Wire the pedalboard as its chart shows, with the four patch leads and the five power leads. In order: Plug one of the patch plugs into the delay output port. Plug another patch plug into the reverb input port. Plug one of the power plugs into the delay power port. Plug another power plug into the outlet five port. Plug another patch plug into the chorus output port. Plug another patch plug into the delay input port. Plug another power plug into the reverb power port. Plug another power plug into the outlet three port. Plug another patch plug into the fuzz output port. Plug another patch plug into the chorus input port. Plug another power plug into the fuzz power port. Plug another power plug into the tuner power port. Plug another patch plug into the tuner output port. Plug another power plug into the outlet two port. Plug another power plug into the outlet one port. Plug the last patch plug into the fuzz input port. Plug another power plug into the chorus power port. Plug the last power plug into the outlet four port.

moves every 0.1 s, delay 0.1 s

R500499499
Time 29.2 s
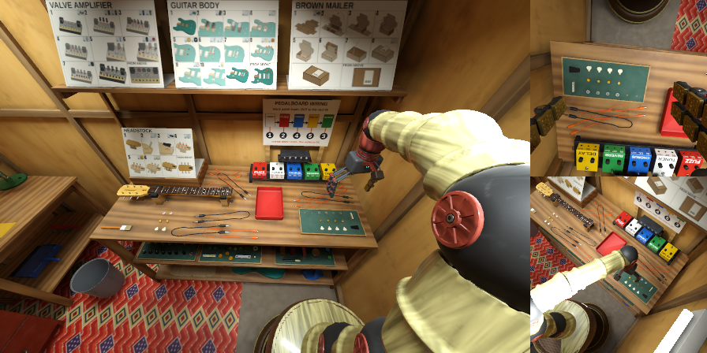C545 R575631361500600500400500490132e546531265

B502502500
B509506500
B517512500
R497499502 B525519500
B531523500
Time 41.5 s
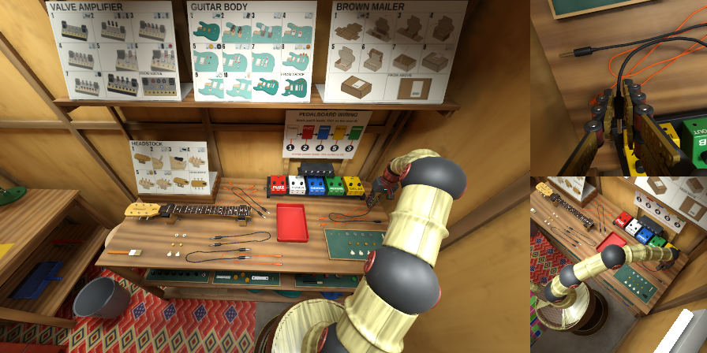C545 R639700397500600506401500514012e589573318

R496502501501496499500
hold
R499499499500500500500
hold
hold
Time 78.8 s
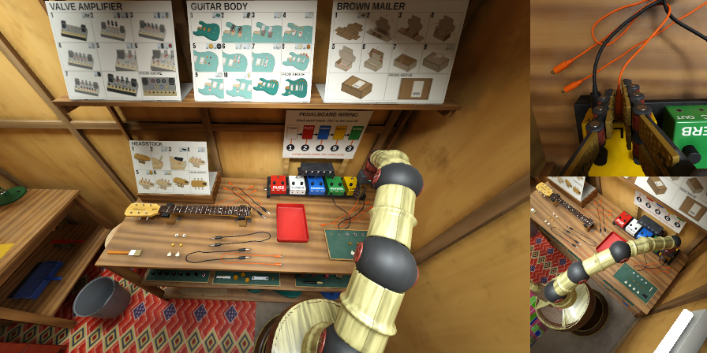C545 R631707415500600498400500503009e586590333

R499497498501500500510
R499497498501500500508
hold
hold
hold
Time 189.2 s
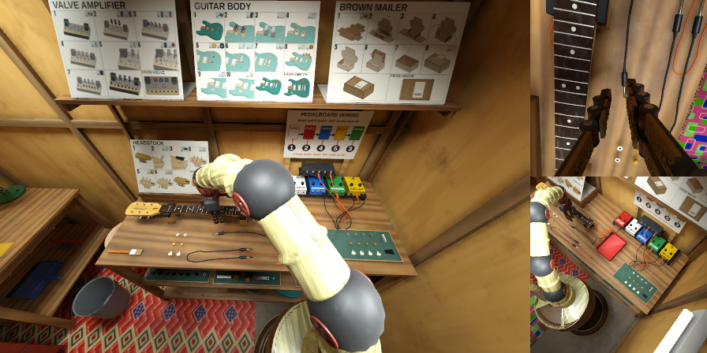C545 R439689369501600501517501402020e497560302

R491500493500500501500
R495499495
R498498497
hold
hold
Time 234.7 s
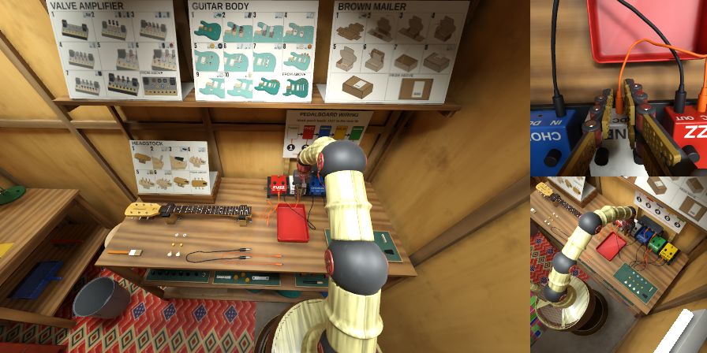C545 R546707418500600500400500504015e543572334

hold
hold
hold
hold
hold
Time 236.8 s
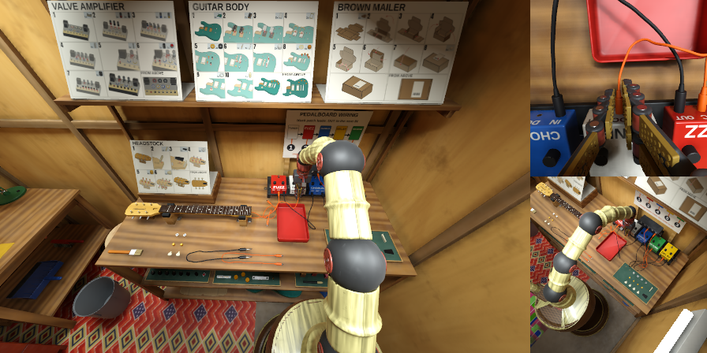C545 R546707419500600499400500504010e544573335

R501499500501500500510
R501499500501500500508
hold
hold
hold
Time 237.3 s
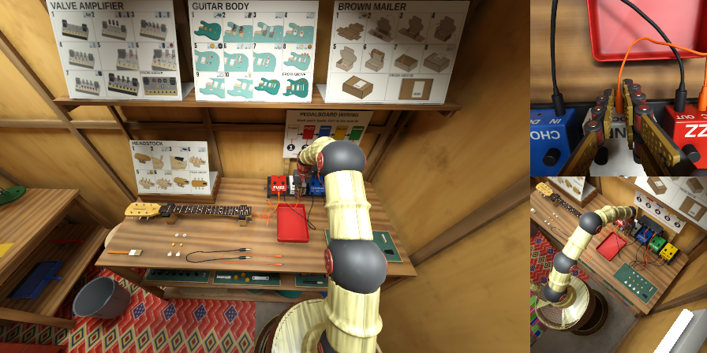C545 R546707418500600500400500504012e544572334

hold
R500497498
hold
hold
hold
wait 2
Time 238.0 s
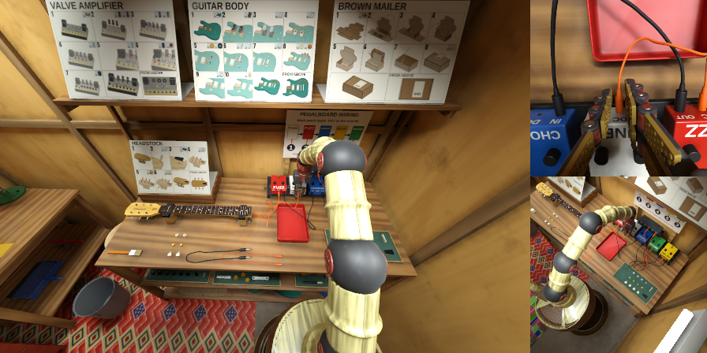C545 R546707418501600500400500504018e543572334

R500498499
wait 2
R500483497
R499468494500501500500
R493459485500505500500
R484462473500510500500
R473472463500515500500
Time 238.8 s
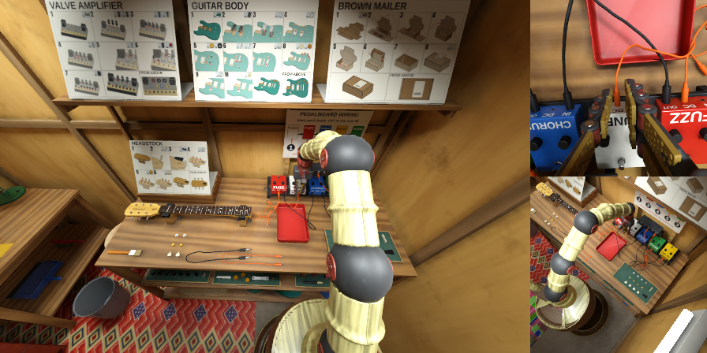C545 R543694413500600501400500509018e542565328

R465485457499519501500
R461495455499523501500
R461498456499525500500
R461499455499527500500
R461499455500528501500
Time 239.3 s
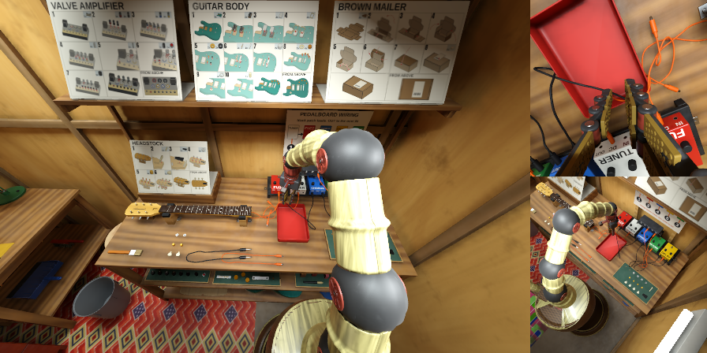C545 R524688392501600501412500548018e534551312

R461499455500529501500
R461499455499529501500
R462500455499529501500
R462501456499528501500
R461503456499527501500
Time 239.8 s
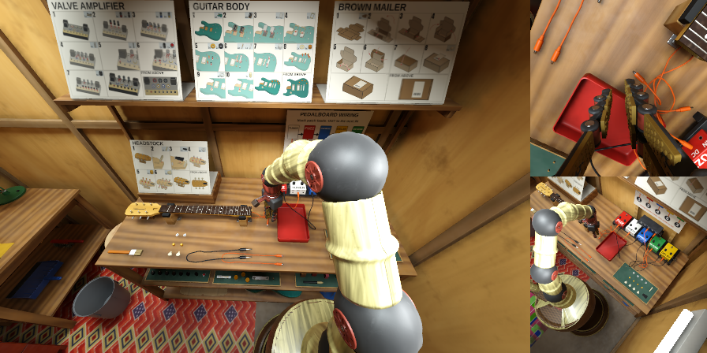C545 R502689368501600501450500587018e526544298

R461506456500525501500
R462510456500522501500
R464512458499519502500
R470512465499514502500
R477511474499508501500
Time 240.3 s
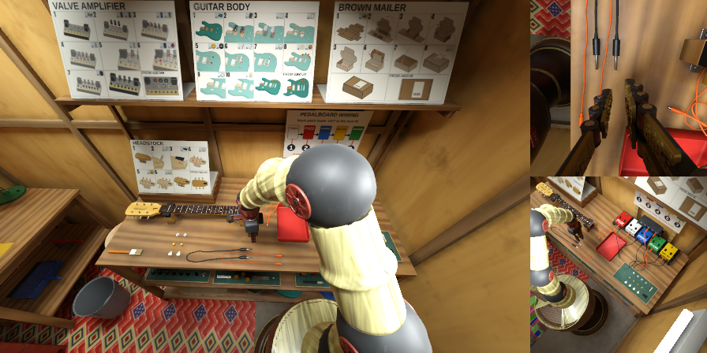C545 R481694346501600501490499599018e517543289

R485509482
R490506487500501501500
R494503491
R497501494
R499500497
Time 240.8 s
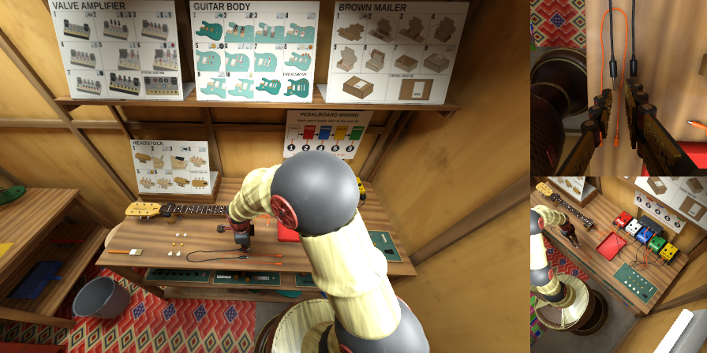C545 R474698338501600501495499600018e512544287

hold
hold
hold
hold
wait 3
R494511496500500500503
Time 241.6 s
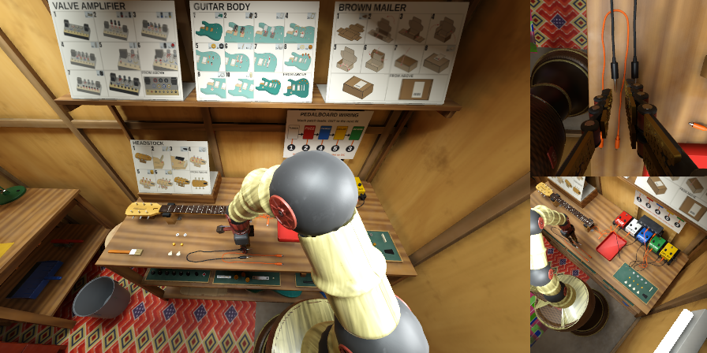C545 R474698337501600501495500600018e512544287

R486524493
R485533493
R489533496500500501500
R495528497
R500519498
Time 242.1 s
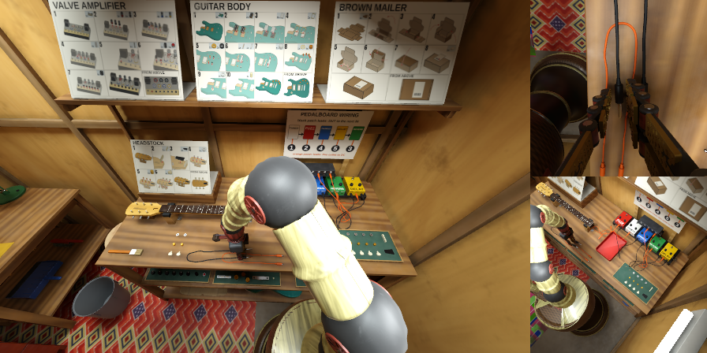C545 R468713335501600500495500600021e503552294

R501512499
R501508499
hold
hold
hold
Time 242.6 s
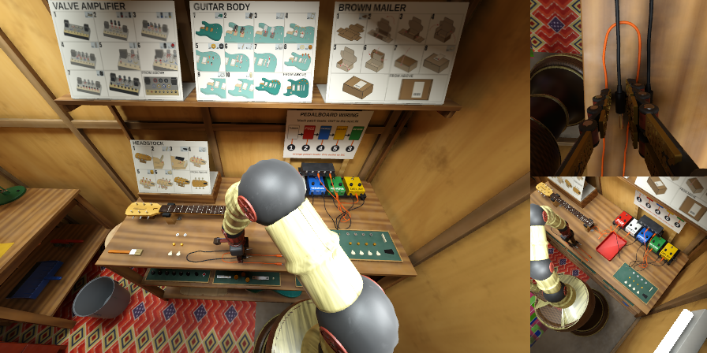C545 R467719335500600500495500600021e499556298

hold
R501501499
R500502499
hold
hold
R500502499500501500490
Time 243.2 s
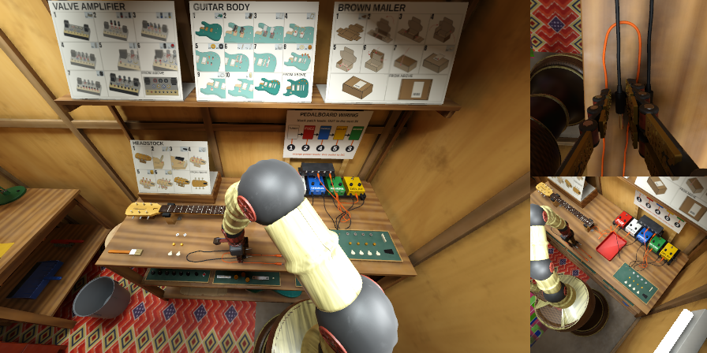C545 R467719335500600500495500600021e499556298

R500502499501501500490
R500502499501500501490
hold
R500502500501500501490
R500502501501500501485
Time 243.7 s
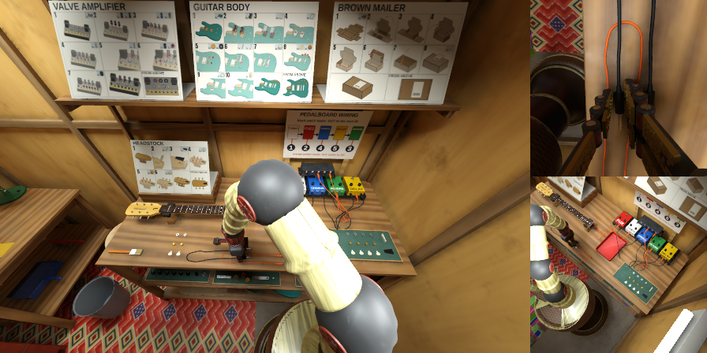C545 R467719335501600499495501600014e499556298

hold
R500501502501501500500
hold
hold
hold
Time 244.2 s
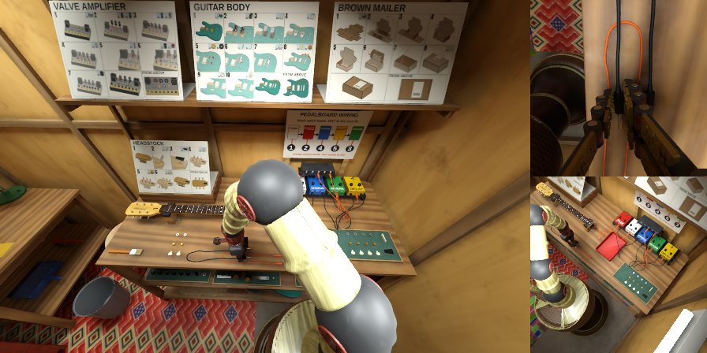C545 R467719335501600499495501600013e499557299

hold
R501485500
R502467498501498501500
R505450494500495500500
R507440491500492500500
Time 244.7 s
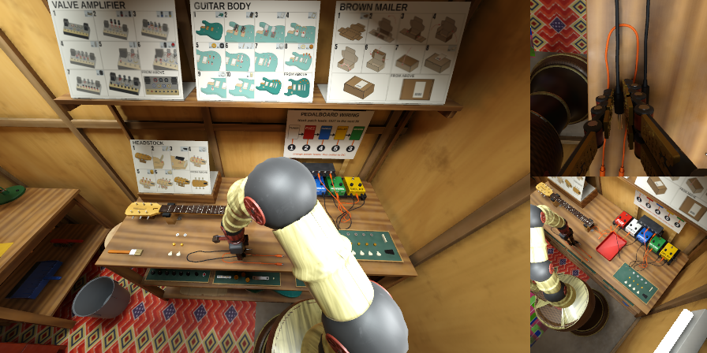C545 R468710334500600500493500600013e503552293

R508436491500489500500
R509437492499487499500
R512439498499487499500
R515439505499487499500
R520440510499487499500
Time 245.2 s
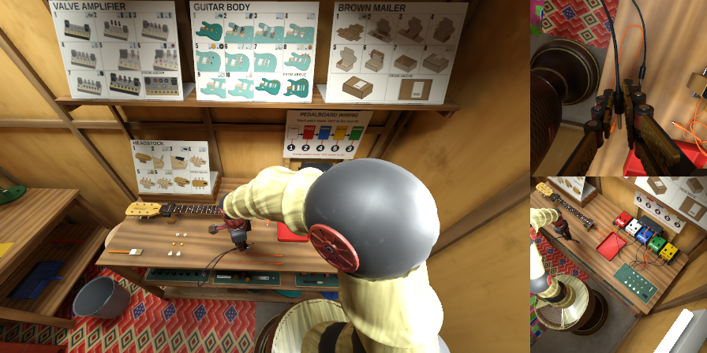C545 R472677332499600501472499596013e520536274

R524442514499487499500
R526445518499486499500
R528447521499486499500
R529449524500485499500
R530449526500483499500
